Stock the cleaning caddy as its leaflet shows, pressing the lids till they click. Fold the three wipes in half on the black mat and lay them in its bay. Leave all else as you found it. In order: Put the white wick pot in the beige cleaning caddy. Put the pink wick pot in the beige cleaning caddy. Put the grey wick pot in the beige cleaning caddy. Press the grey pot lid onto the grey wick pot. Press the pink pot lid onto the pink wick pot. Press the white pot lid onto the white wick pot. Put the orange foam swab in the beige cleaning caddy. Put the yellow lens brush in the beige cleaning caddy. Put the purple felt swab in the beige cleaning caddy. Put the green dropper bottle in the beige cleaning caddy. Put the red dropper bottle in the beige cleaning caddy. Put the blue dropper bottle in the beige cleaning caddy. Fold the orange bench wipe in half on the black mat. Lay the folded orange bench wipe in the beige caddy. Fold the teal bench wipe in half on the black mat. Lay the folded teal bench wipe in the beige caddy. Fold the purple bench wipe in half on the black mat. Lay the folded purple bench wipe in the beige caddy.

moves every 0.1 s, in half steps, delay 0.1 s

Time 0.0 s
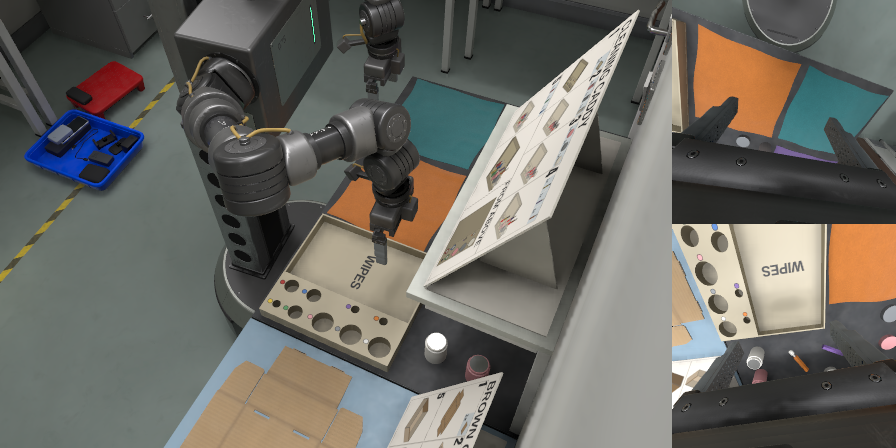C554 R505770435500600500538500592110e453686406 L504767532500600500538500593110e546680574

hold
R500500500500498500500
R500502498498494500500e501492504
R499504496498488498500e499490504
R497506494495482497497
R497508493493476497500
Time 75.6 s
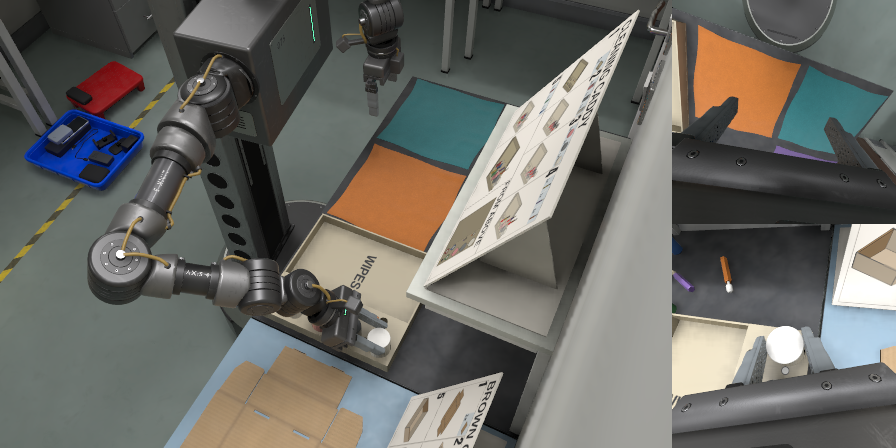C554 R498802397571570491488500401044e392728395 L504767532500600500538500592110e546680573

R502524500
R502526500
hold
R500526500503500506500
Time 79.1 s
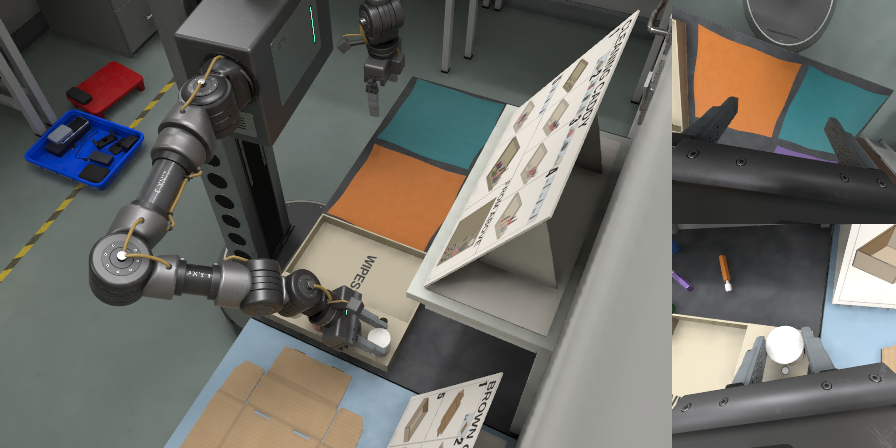C554 R498802397570571491487500401051e392728395 L504767532500600500538500593110e546680573

hold
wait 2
R502490502
R505478503
R511462504
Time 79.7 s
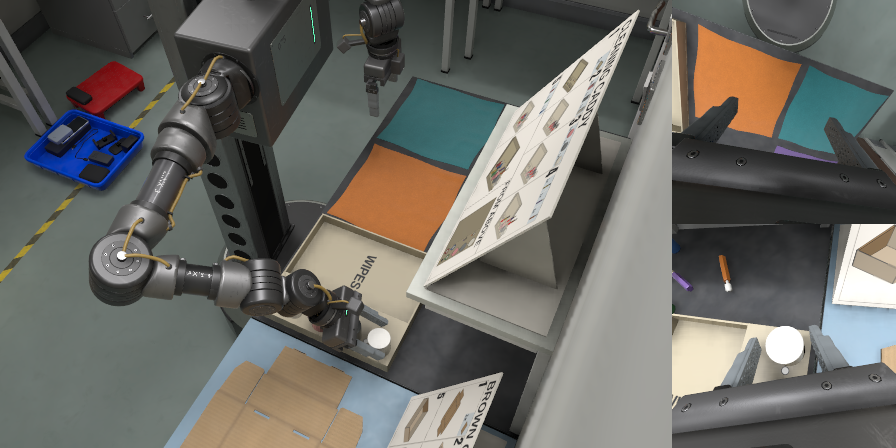C554 R498802397570571491487500401062e392728395 L504767532500600500538500593110e546680573

R520456508500498500494
R543468522500494500500
R562490535500492500489
R575506542500490500500e588488481
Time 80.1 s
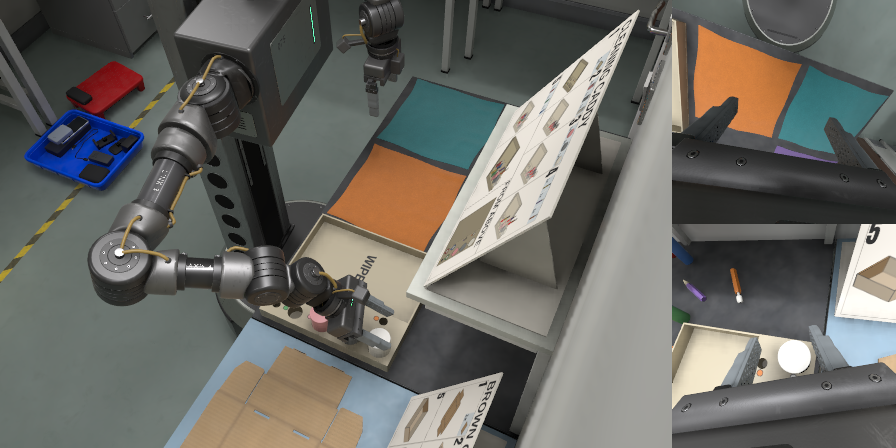C554 R503794399570571492489500401056e395726394 L504767532500600500538500593110e546680573

R576516546500490500494e593488486
R576518546500490500500
R574520547500490500496
R573522541500490500500
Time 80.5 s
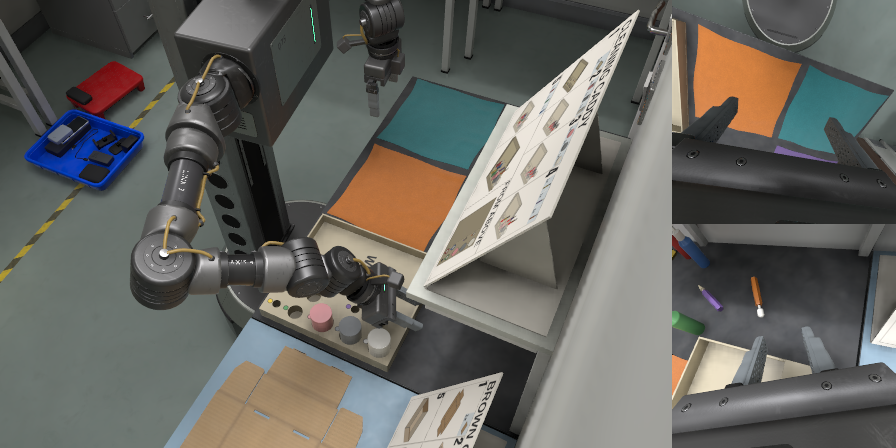C554 R518797408571571497496500400045e413725391 L504767532500600500538500593110e546680573

R570528537500492500500
R565534528500494500500
R557538522
R547538513
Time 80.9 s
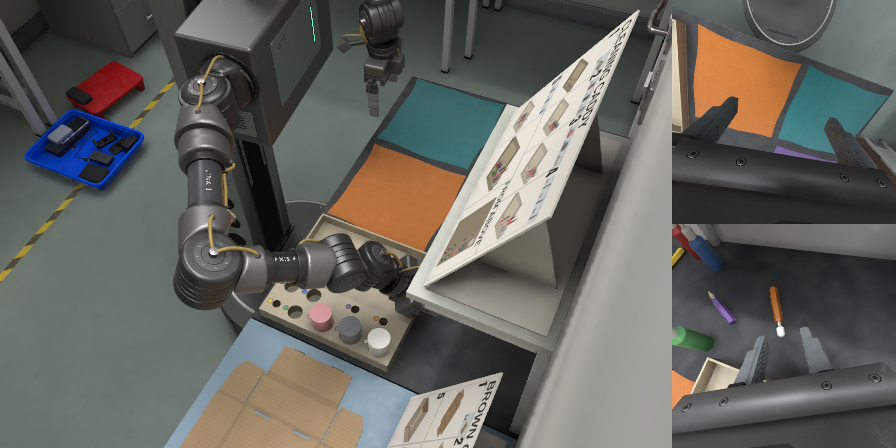C554 R533802416570571502502500400041e431727391 L504767532500600500538500593110e546680573

R541536510
R532528506
R521518504e530506508
R511508502
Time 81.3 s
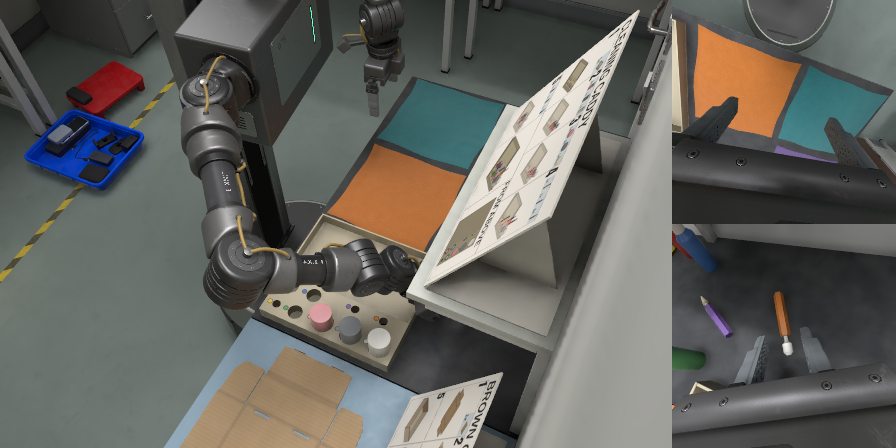C554 R541810418570571502502500400041e441731394 L504767532500600500538500593110e546680573

hold
hold
hold
hold
R506506499500500500497
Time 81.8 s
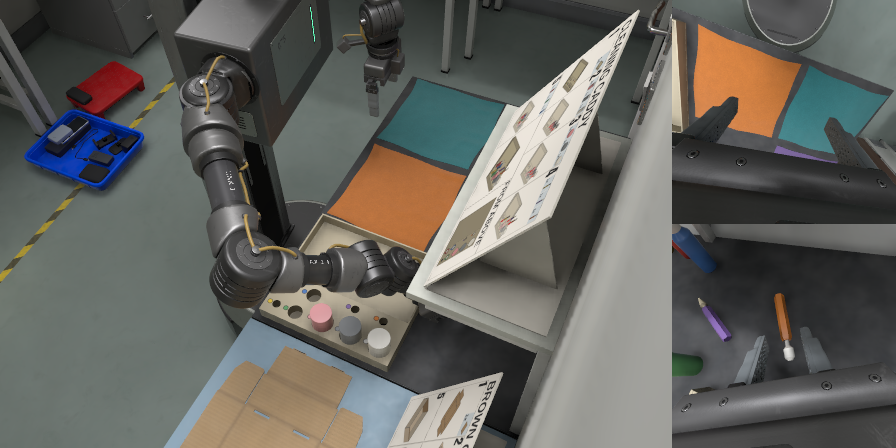C554 R543811418570571502502500400041e443731394 L504767532500600500538500593110e546680573

R514512499500498500495
R518518501
R518520501500500500500
R518518501
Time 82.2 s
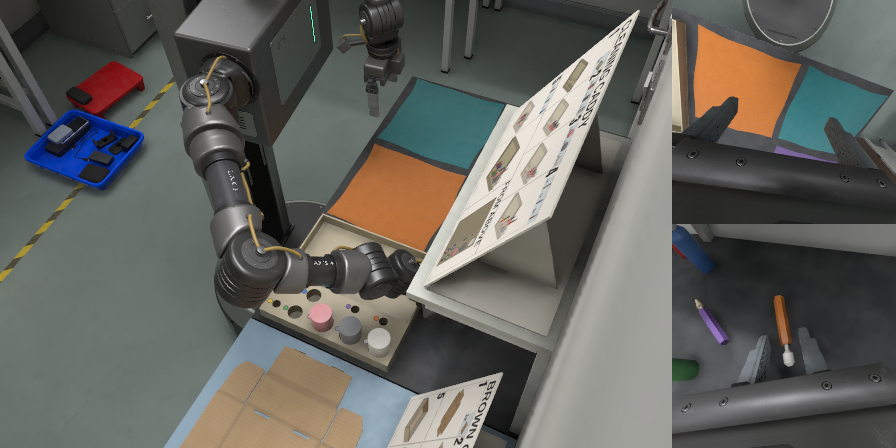C554 R545813418570571502503500400036e446732395 L504767532500600500538500593110e546680573

R516514499
R509508502
R502504502500500500497
hold
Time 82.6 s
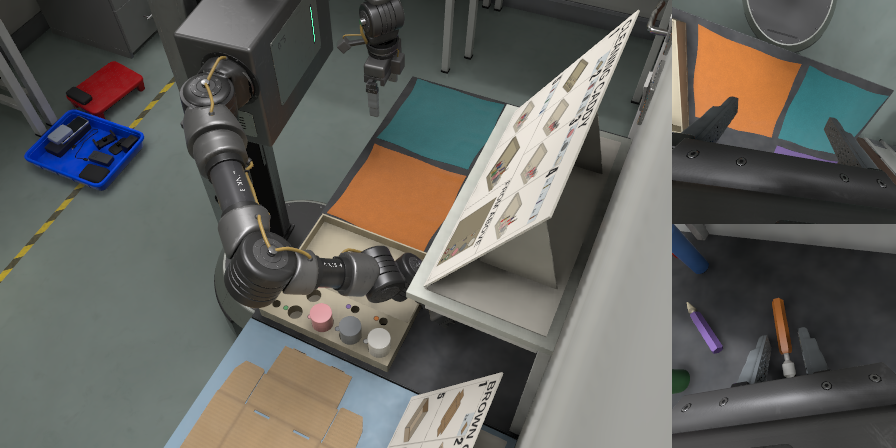C554 R548816418571571502503500400036e449734396 L504767532500600500538500593110e546680573

hold
R500502502
hold
hold
R500502502500500500495
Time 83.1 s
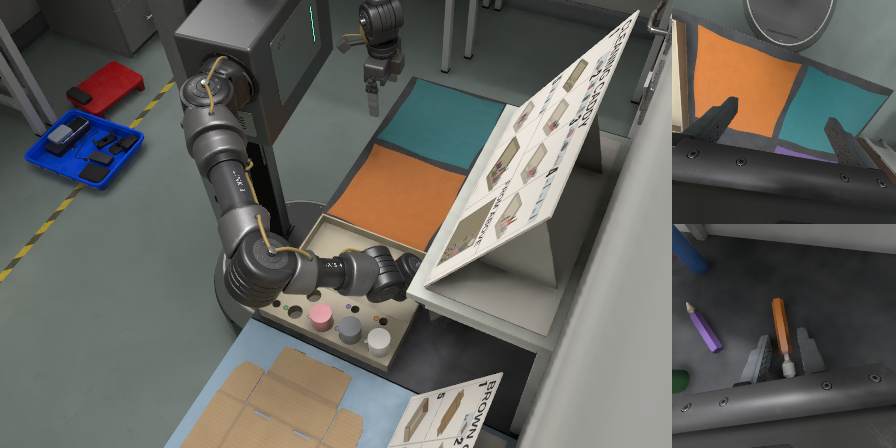C554 R548816418571571502502500400033e449734396 L504767532500600500538500592110e546680573

hold
R500502502500500500495
hold
R502502500500500500495
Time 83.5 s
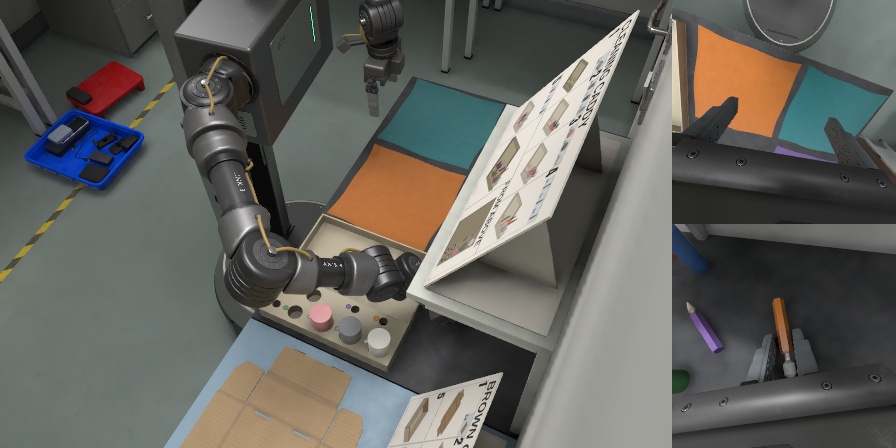C554 R548816418571571501502500400023e449734396 L504767532500600500538500593110e546680573

hold
R502502498500500500495
hold
R500502500500500500495
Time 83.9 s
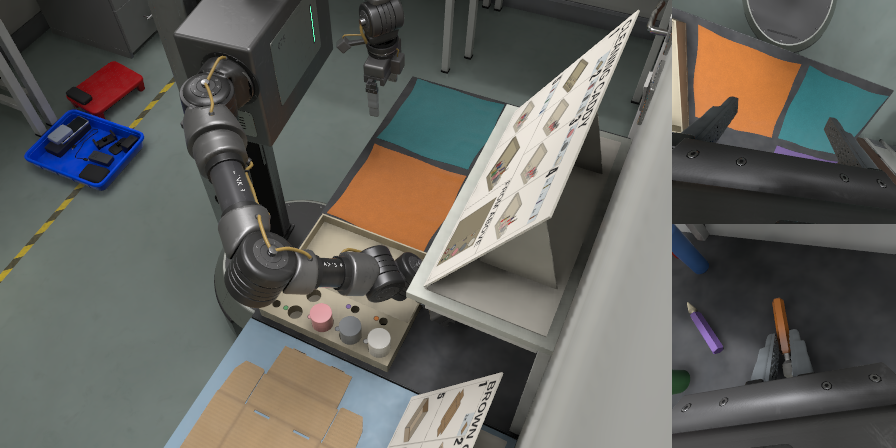C554 R548816418571571502502500400015e449734396 L504767532500600500538500593110e546680573

hold
R500502500500500500495
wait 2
R496492499
R490478500
R484458499502500502500
R474448501505504503500
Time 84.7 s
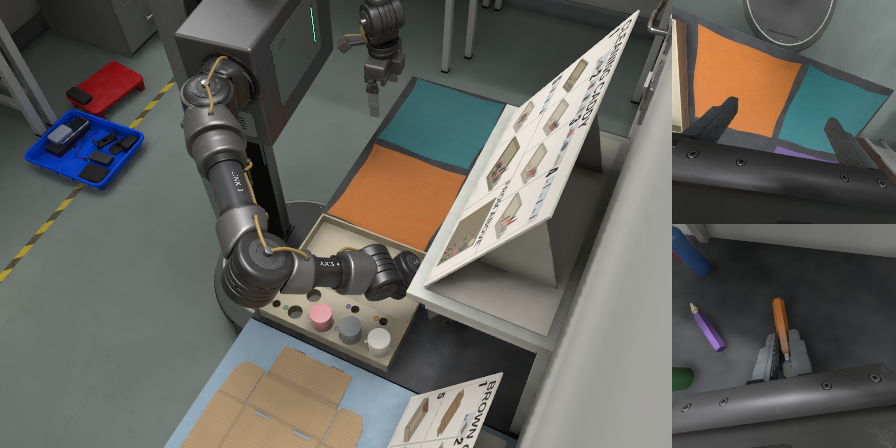C554 R547813418571571502502500400015e448733395 L504767532500600500538500593110e546680573

R465448499512512508500
R461458499519520513500
R461470497523524514500
R460476495525524515500
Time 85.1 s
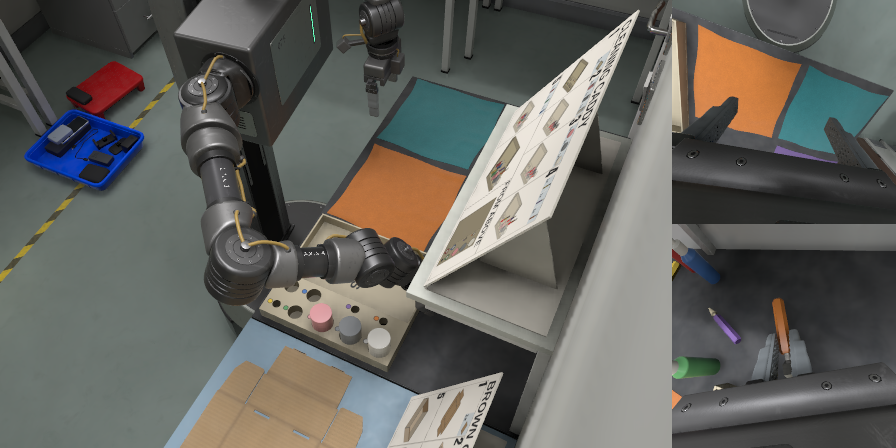C554 R540804418567575502492509401015e441727393 L504767532500600500538500593110e546680573

R461478497525524515500e481472498
R461478497525526515500
R461480499525526515500
R463480497526524517500
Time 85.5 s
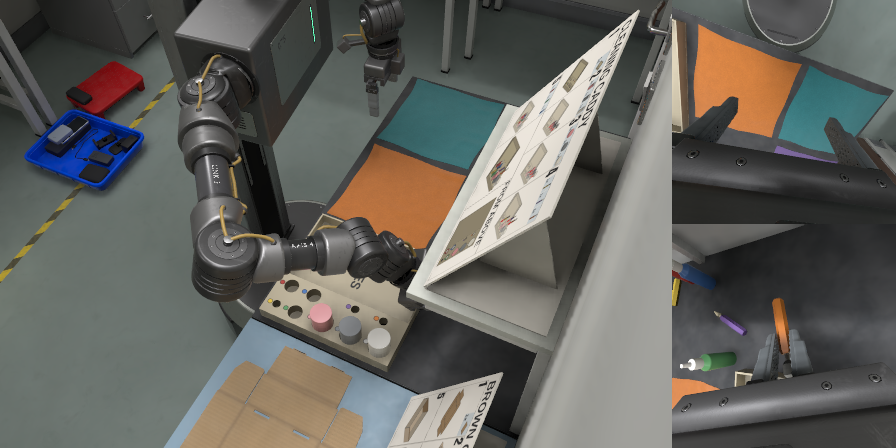C554 R532799417559581505473525407015e437722392 L504767532500600500538500593110e546680573

R463480497523524516500
R463480497523524516500
R463480499525526515500
R465480499525526515500
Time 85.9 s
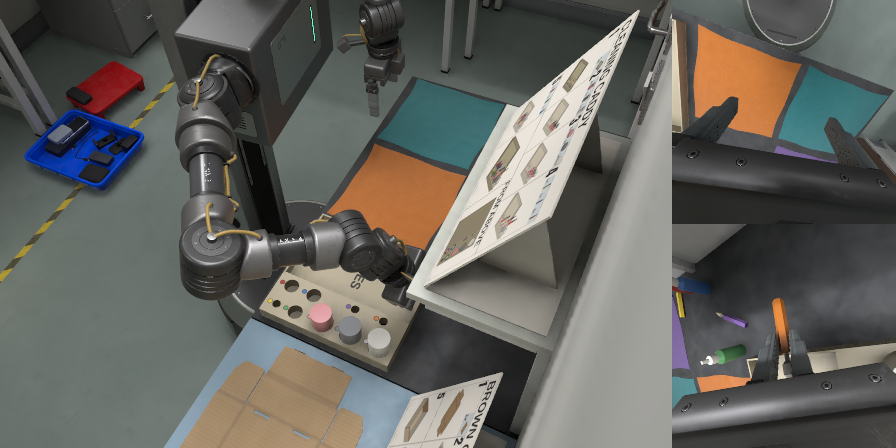C554 R524795416551586510454537419015e432719392 L504767532500600500538500593110e546680573

R465482499525526515500
R467484498525524515500
R469486496525524515500
R469486496525524515500
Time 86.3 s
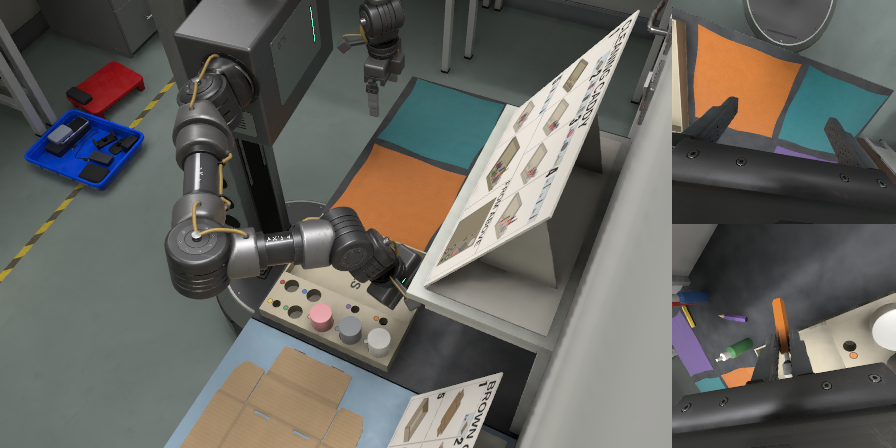C554 R517792416544588517436544437015e428717391 L504767532500600500538500593110e546680573

R469486498525524515500
R469486498525526515500
R473488497525526515500
R473490497525526515500
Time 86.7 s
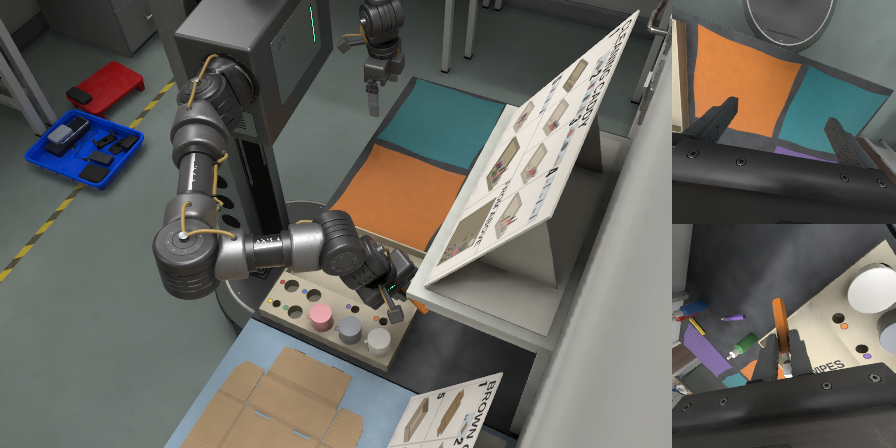C554 R510789415538589525422545458015e424717391 L504767532500600500538500593110e546680573

R475492497523524516500
R477492496523524516500
R481494498525524515500
R481498496525524515500
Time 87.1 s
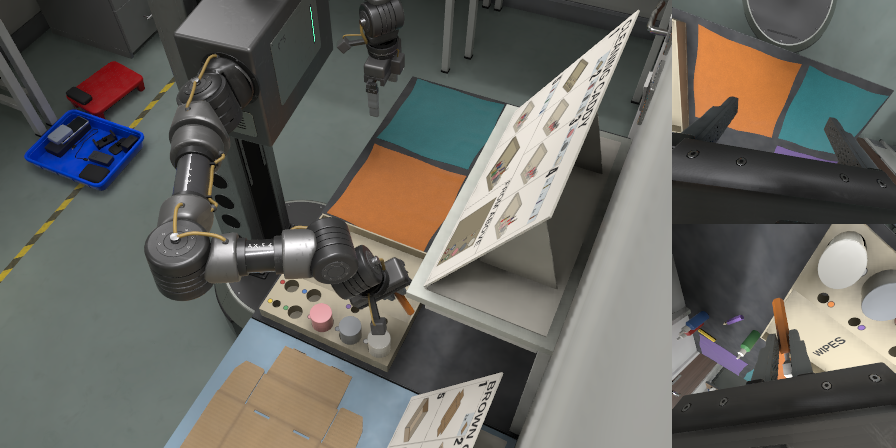C554 R506787414533588535411542480015e421717391 L504767532500600500538500593110e546680573

R481498496525526515500
R483500495525526515500
R487502496525524515500
R489502496525524515500
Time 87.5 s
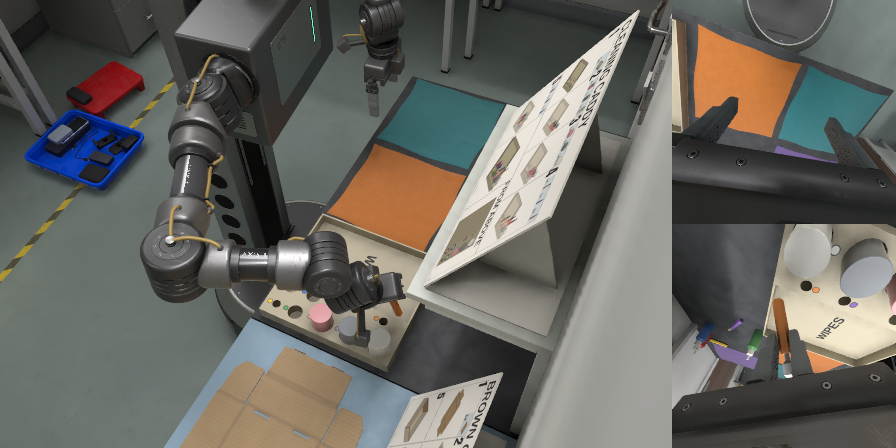C554 R502787413531584544406533504015e419719391 L504767532500600500538500593110e546680573

R491504494523524516500
R491506494523526516500
R491506494525526515500e494504499
R493506493525526513500
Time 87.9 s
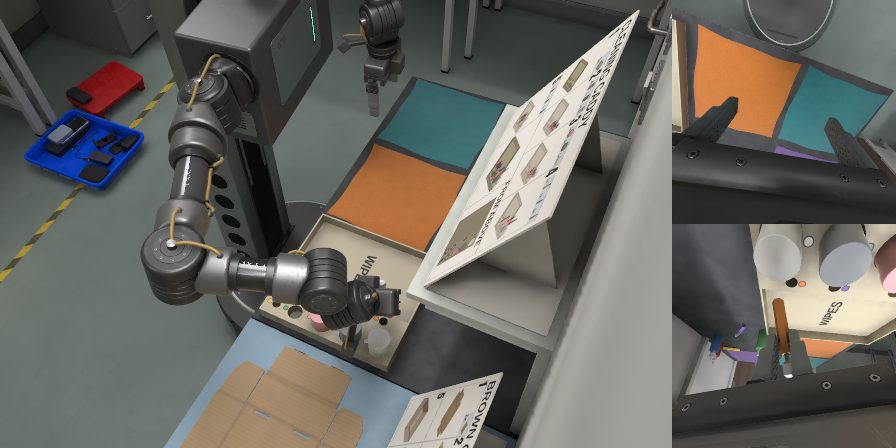C554 R500788412531579553405519526015e418720391 L504767532500600500538500593110e546680573

R493504495523524514500
R493506495521522512500
R495514495518518511500
R495522497514512508500
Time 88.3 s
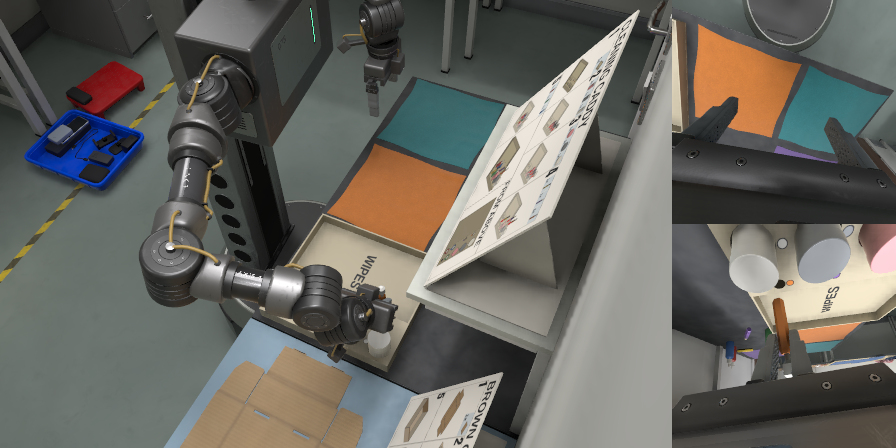C554 R498789411533573560410505543015e417722391 L504767532500600500538500593110e546680574

R498526500507506505500
R500524500
hold
R500504500
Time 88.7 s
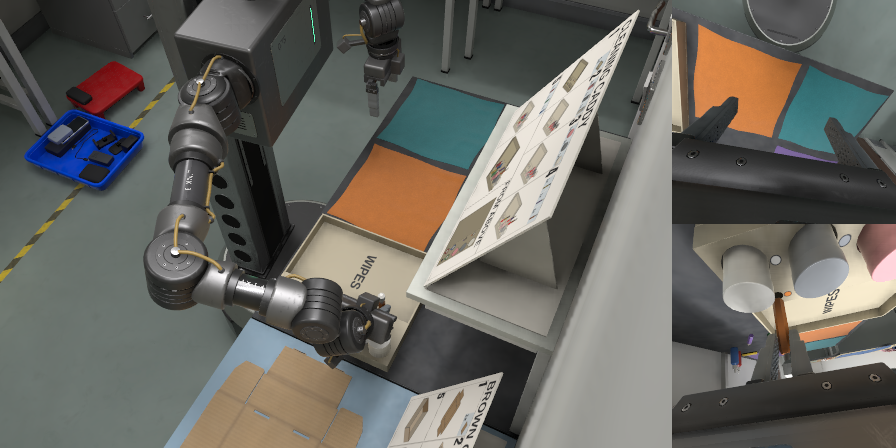C554 R498794411533571562412500547015e417724391 L504767532500600500538500593110e546680574

hold
hold
R502504502
R503508504
R503510504
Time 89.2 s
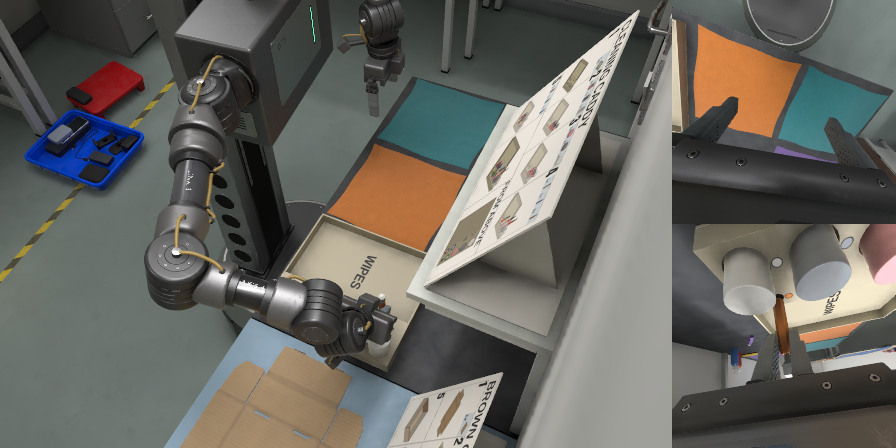C554 R498795411533571562412500547015e417724391 L504767532500600500538500593110e546680574

R500508502
R500508500
R500508500
hold
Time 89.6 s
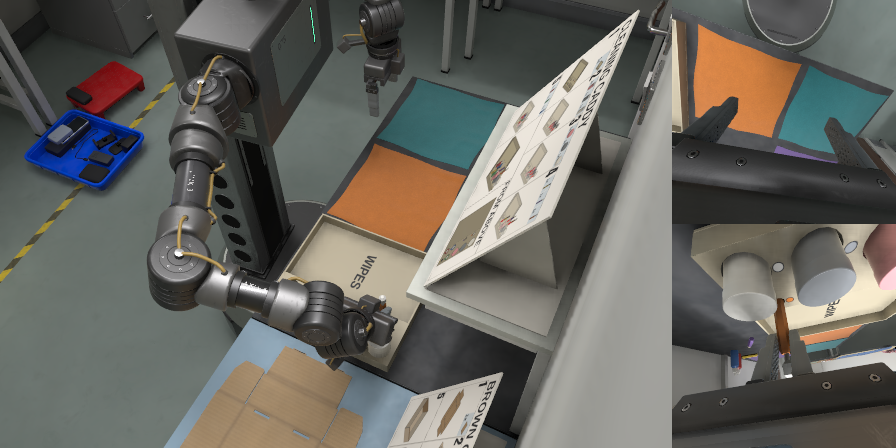C554 R498797411533571562412500547015e418725391 L504767532500600500538500593110e546680574

hold
hold
R500506502
R500512500
R498514500
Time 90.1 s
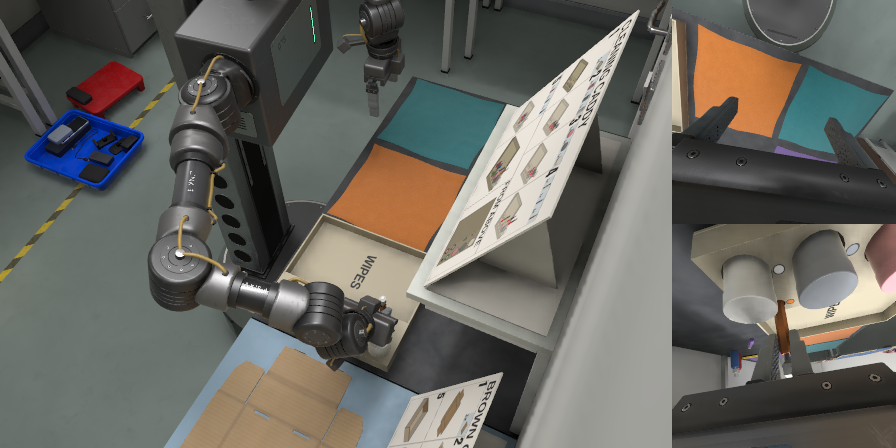C554 R499798411533571562412500547015e418726391 L504767532500600500538500593110e546680574

R498514500
R500514500
R500512500
R500508502
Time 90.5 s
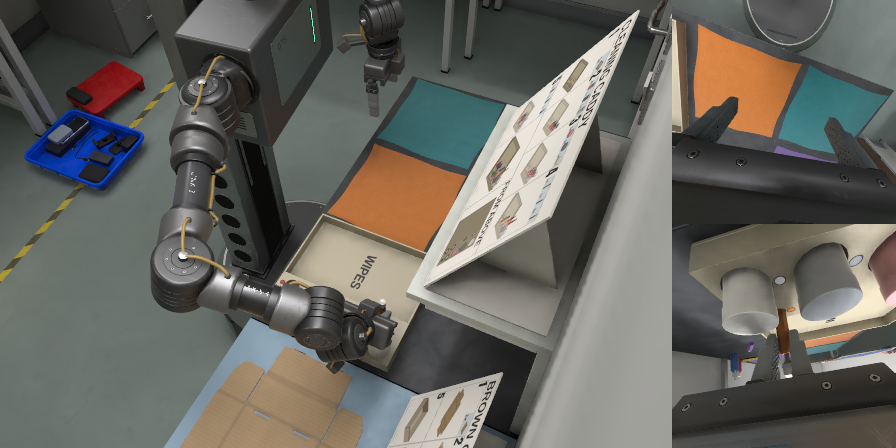C554 R498801411533571562412500547015e419727391 L504767532500600500538500593110e546680574

R500504502500502500500
hold
hold
hold
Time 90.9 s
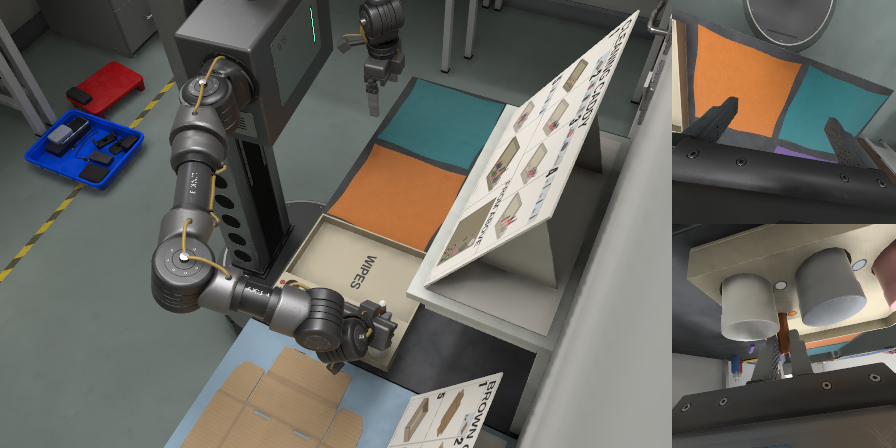C554 R498802411534571562412500548015e419727391 L504767532500600500538500593110e546680574

R500498500500500500517
hold
hold
hold
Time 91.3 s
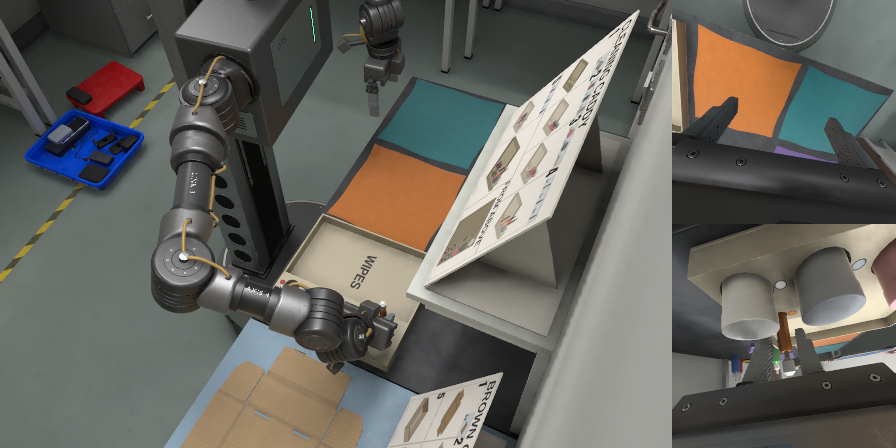C554 R499802411534571562412500548032e419727391 L504767532500600500538500593110e546680574

hold
R500500500
hold
hold
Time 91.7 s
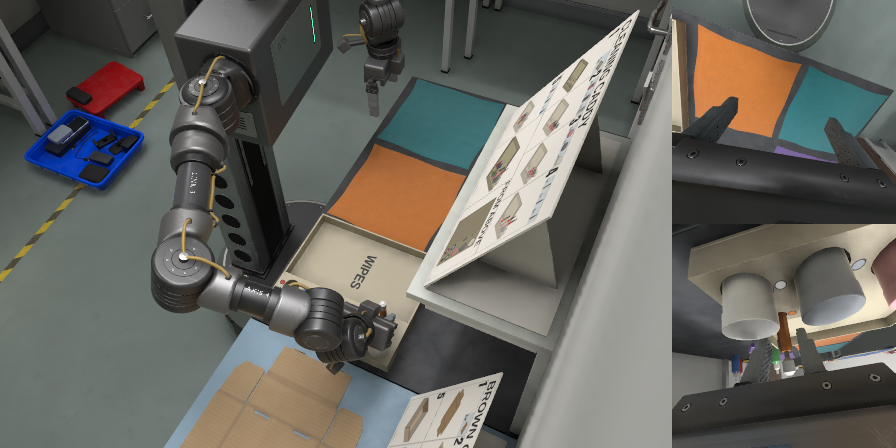C554 R498802411534571562412500548032e419727391 L504767532500600500538500593110e546680574

hold
R500496498 L504502499498496500500
R498492498 L510504498498492498496e500492508
R497486496 L519506494496484499500e500492510
R495482495 L527506491493478497493
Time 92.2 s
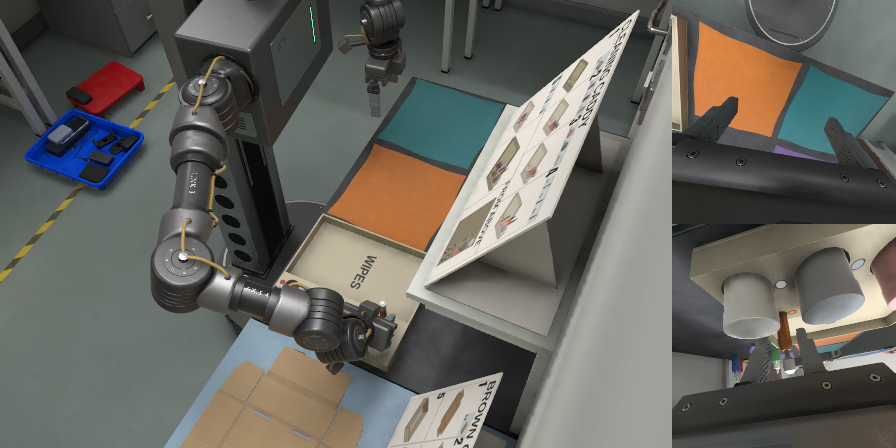C554 R498801411534571562412500548032e418727391 L505768531500600499536501593110e546680574

R496478491 L533510490491474498500
R496474491 L539514488491468498496
R494468491 L540514486489464496500e507504517
R492462491 L542514486489464496496e499492516
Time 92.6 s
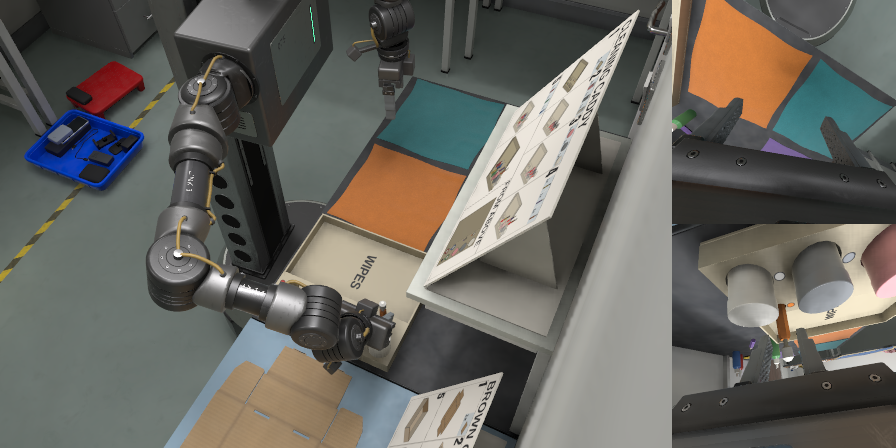C554 R498797409534571562412500548032e417725391 L511769529502600494518505598099e548681577

R491458496 L540512486489464496500e501494514
R490454502 L540512486489464496497
R492454512 L540512488489464496500
R493454518 L542514488489464496496
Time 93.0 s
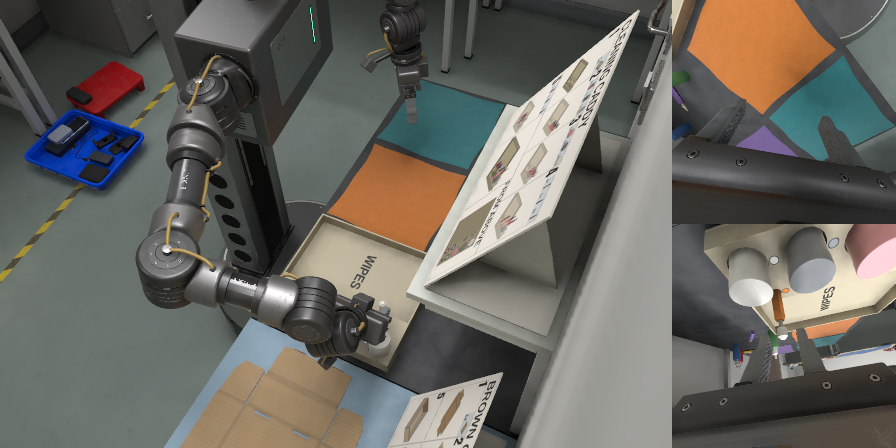C554 R496789408534571562412500548032e415723391 L520772526507599488492513599092e549681580

R495458525 L542512488489464496500
R498462531500498500500 L540512486489464496497
R503468536 L540512486489464496500
R506474542 L540514488489462496496
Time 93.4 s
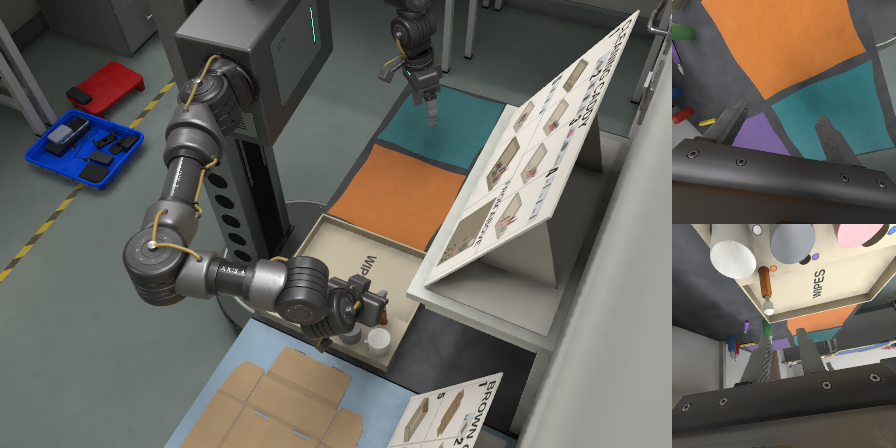C554 R495780413534571562412500548032e411721391 L528775524514598483468520592085e551684581

R509484545e496492503 L542514488489462496500
R511490547500498500503 L542512488489464496497
R515494548 L542512488489464496500
R515496548502498500500 L540514488487464496496
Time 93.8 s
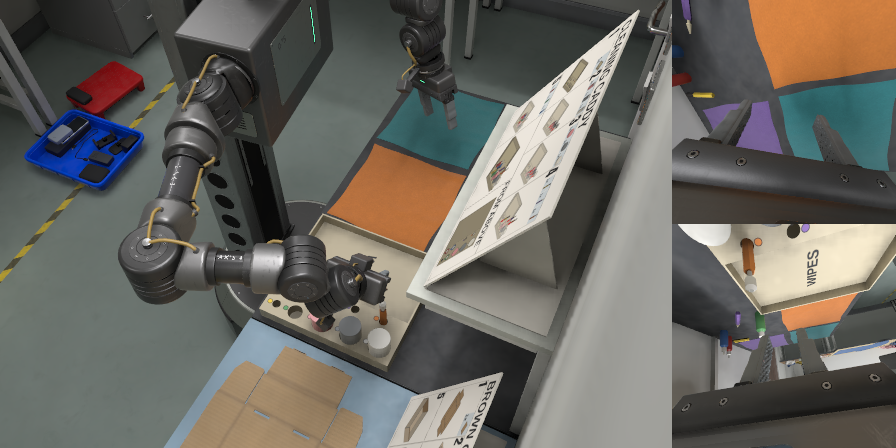C554 R496776422533571562412500547035e410720391 L537778521521596481445528579078e552688581

R515496548502498500500 L542514484487464498500
R513494548 L542514484487464498496
R513494548500498500500 L541514482486464501500e506516499
R513494546 L539514482486466501497
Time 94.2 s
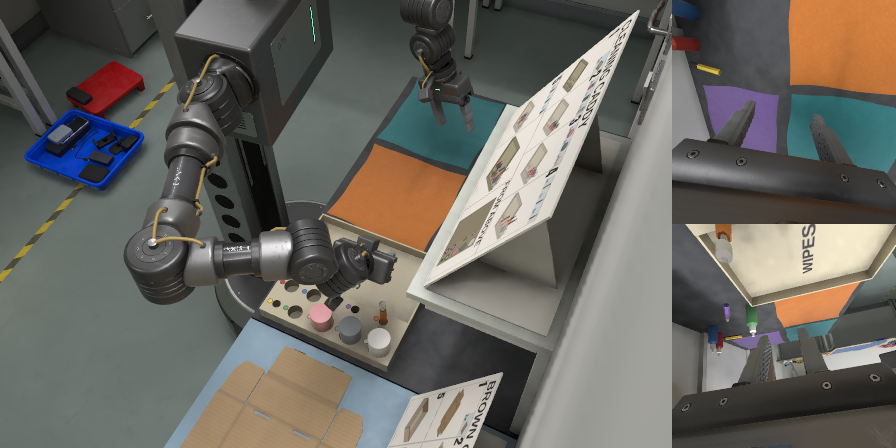C554 R499775431532571563411500546035e413720391 L546781518527594479428535560070e554692581

R515494548500496500500 L541514480484466501500
R515496546500498500503 L539516480484466503497
R515496548500498500500 L539516480483466505500
R513494548 L537514479483466505497
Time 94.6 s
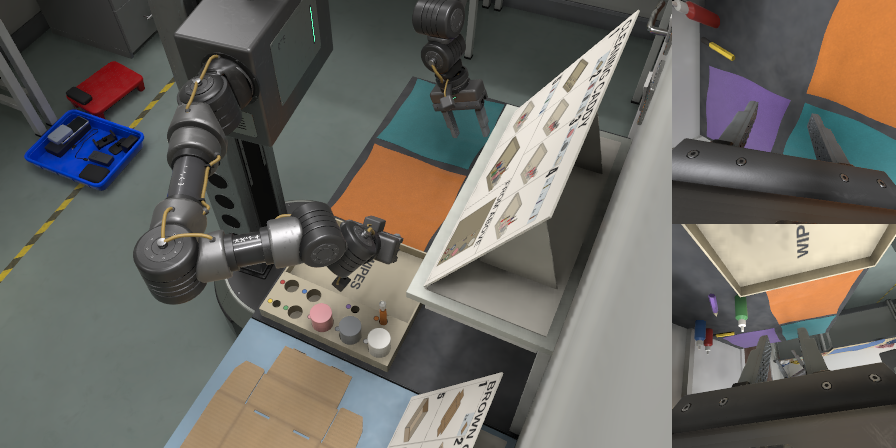C554 R502774441531571563410500544035e417720391 L554784514532592476415538536064e555696580

R513494548502498500500 L534514477483466505500
R513496546e525490501 L532514475481468506497
R515496544500498500500e529490501 L532514475481468506500
R515494546e531496500 L532514477479468506500
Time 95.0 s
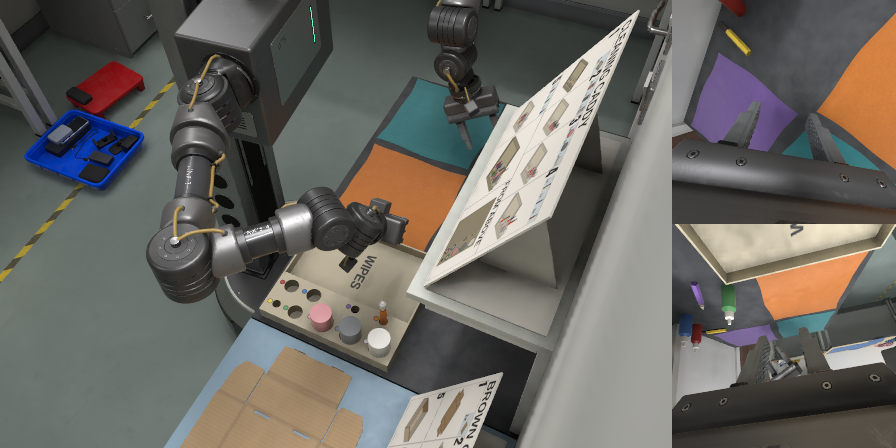C554 R505773451530571564410500543038e422719391 L561787509534590473408537510058e557702581

R513494544500498500500e529496501 L530514476479468506500
R512496539 L530514478481468506495
R510496533 L530514476481468506500
R510498529500498500503 L532512475479468506497
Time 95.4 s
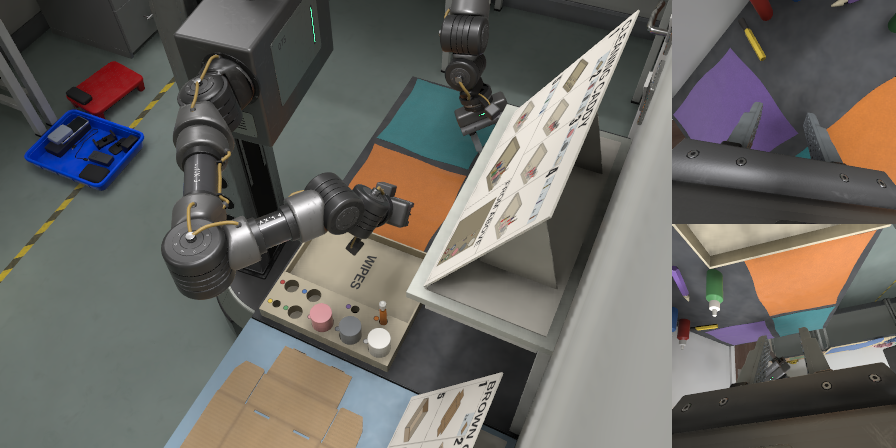C554 R508772460530571564409500542038e428718391 L568790505536588468407533483053e558708581

R507498525 L530514478479468508500
R506498521 L532514477479470508497
R503498514 L532514477481470506500
R502498510 L532512477481468506500
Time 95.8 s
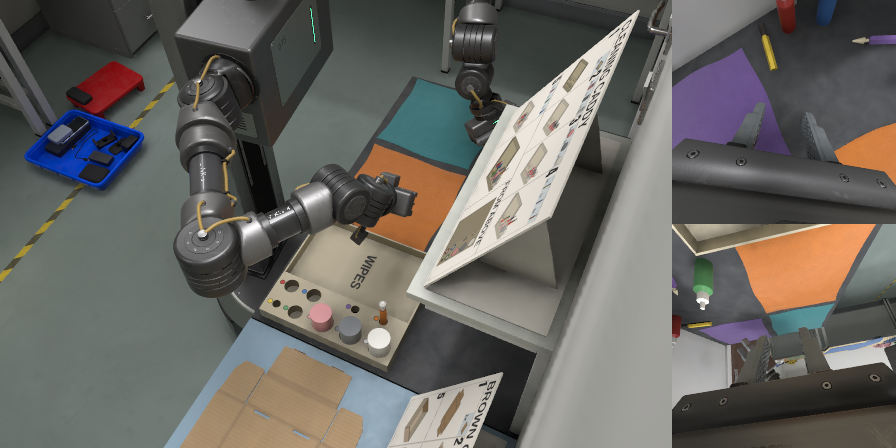C554 R510772465529571564409500541038e433717392 L574793500539585465412523458047e559714581

L530514476479468506500
L534514475479468506495
L534516477481468508500
L536518475481470508500
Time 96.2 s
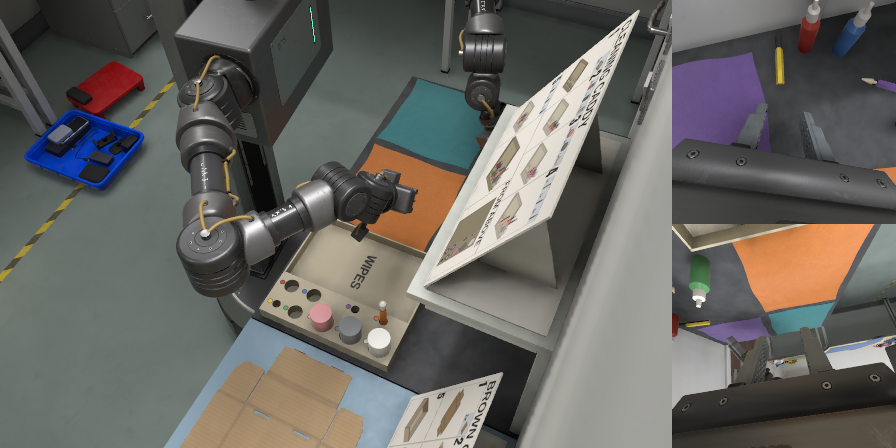C554 R510772466529571564409500542041e434717392 L581796495544581462423512437042e559720579

L539530470485474505500
L541544468488482502500e493536473
L537550470492490502500
L532548475496496501497
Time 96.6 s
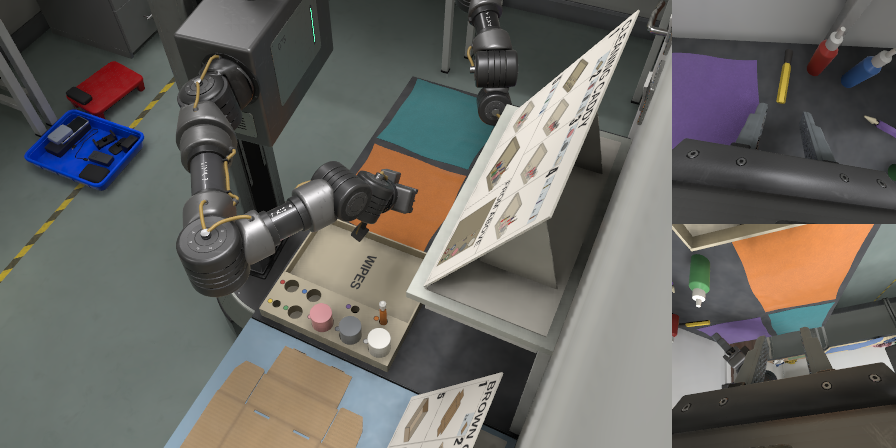C554 R510772466529571564409500542041e434717392 L589802489548579462436501423042e558727574

L523538481500500500497
L516524489500500498497
L507512495
hold
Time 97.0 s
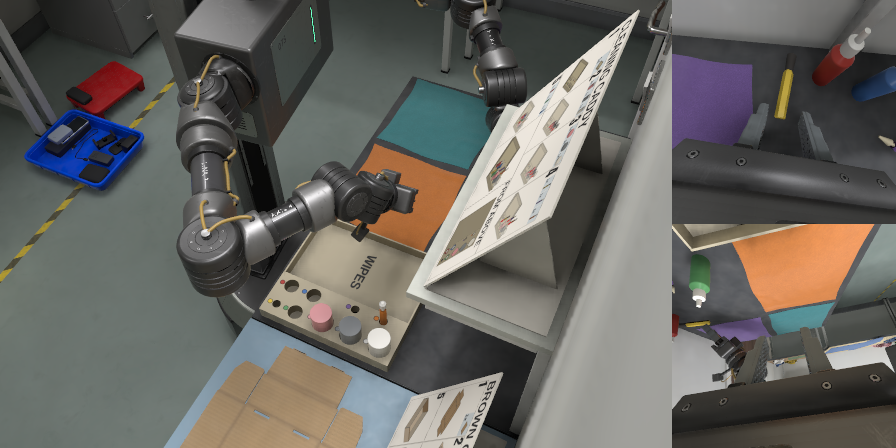C554 R510772466529571564409500542041e434717392 L595810485548579462438500422039e556733570

hold
hold
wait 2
L504506497
L509512494500500500495
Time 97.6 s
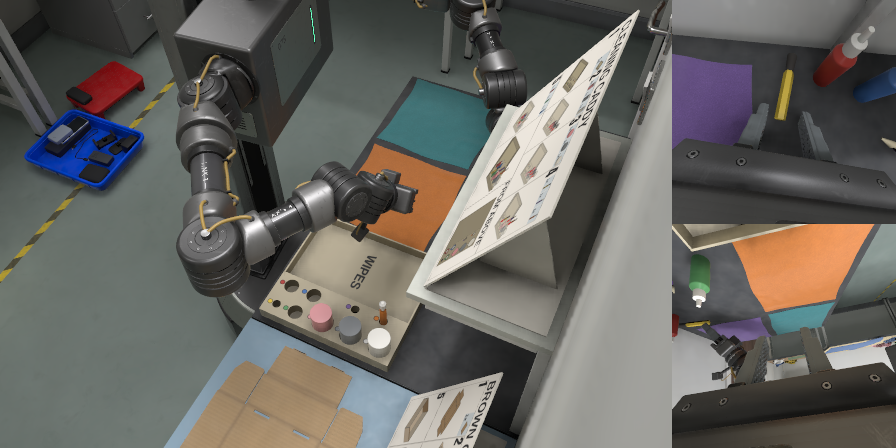C554 R510772466529571564409500542041e434717392 L595810485548579462438500422039e556734570

L513520491
L513520491500502500493
L511520492
L511514494500500500500
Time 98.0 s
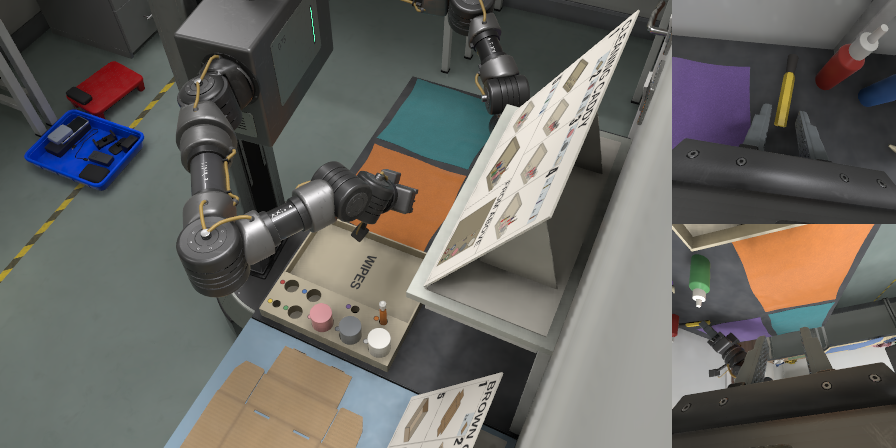C554 R510772466529571564409500542041e434717392 L597814483548579461438500422032e554736567

L507508497
hold
hold
L498500500
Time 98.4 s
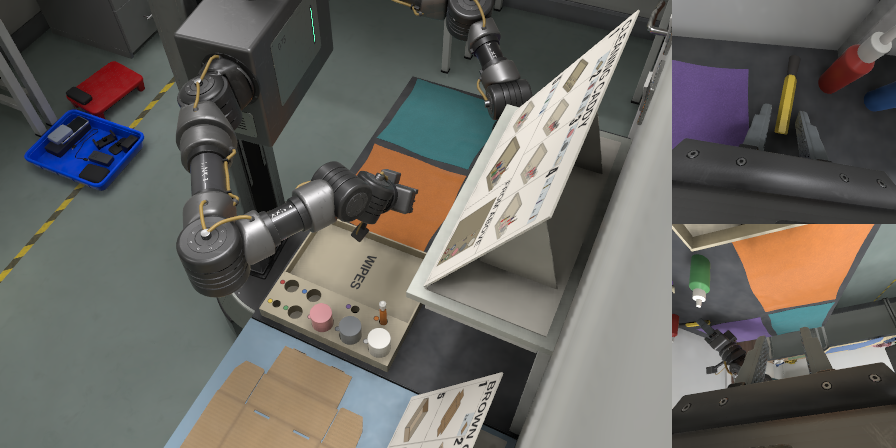C554 R510772466529571564409500542041e434717392 L599816482548579462438500422032e553738566

hold
L500500500500500500495
hold
L500500500500500500495
L500500500500500500495
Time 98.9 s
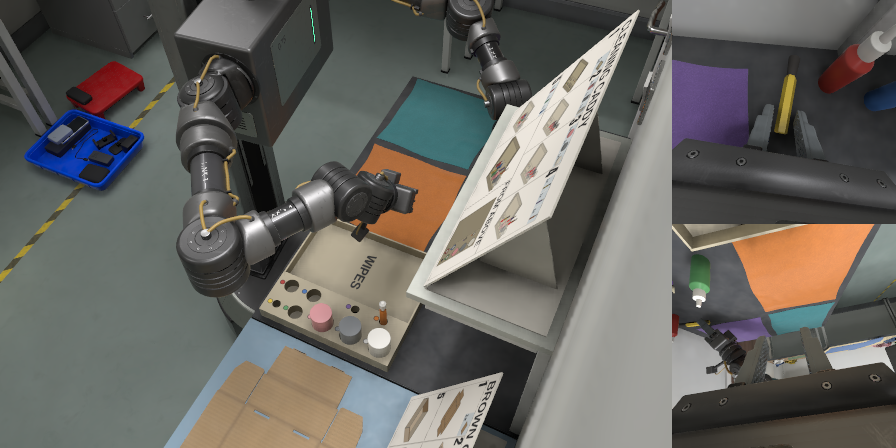C554 R510772466529571564409500542041e434717392 L599816482548579462438500422025e553738566

L500500500500500500495
L498500500500500500495
L498500500500500500495
L500498500500500500495
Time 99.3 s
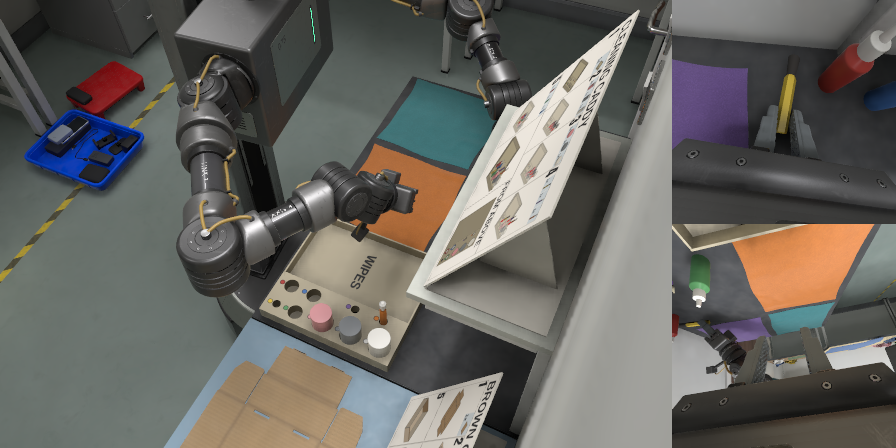C554 R510772466529571564409500542041e434717392 L598816482548579462438500422016e553738566

hold
L500498500500500500495
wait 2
L496490503
L493476507
L488458511
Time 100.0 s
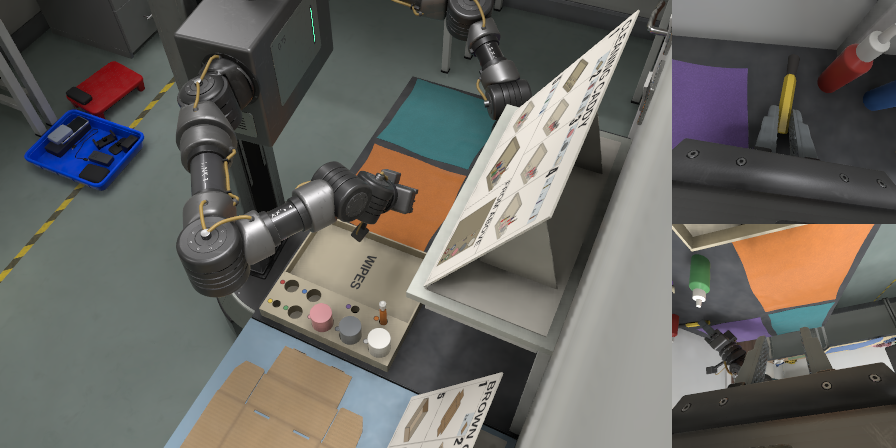C554 R510772466529571564409500542041e434717392 L598815482548579462438500422015e554737566

L481446516500504500500
L464442523500514500500
L447444531500524500500
L432450540500532500500
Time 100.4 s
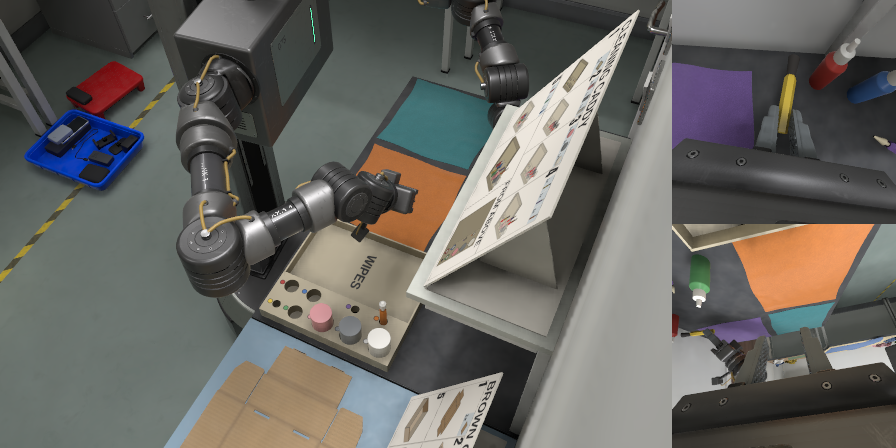C554 R510772466529571564409500542041e434717392 L594805485547579460435500424015e557730572

L424454541500536502500
L422458538500538502500
L419462532500540502500e511462559
L419466522500540502500e507466546
